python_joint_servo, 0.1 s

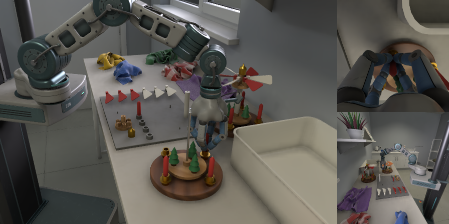R joints 42 -45 48 75 1 56 107, 664 -92 77, 1 -1 -100, -25 -97 1, 9, tips 0 -14 158, 15 0 157, 0 14 159, -14 0 157. Torso joints 585. Base. Camera 683 -854 563, -16 88 -45, 98 19 3
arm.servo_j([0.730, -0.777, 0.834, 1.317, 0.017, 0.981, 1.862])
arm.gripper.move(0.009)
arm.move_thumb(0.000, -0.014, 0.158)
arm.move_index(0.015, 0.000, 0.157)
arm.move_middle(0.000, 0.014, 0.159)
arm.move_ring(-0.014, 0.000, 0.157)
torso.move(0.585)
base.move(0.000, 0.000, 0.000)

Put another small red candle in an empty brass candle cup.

arm.servo_j([0.730, -0.776, 0.835, 1.316, 0.016, 0.981, 1.862])
arm.gripper.move(0.013)
arm.move_thumb(0.000, -0.017, 0.158)
arm.move_index(0.018, 0.000, 0.157)
arm.move_middle(0.000, 0.017, 0.159)
arm.move_ring(-0.017, 0.000, 0.157)
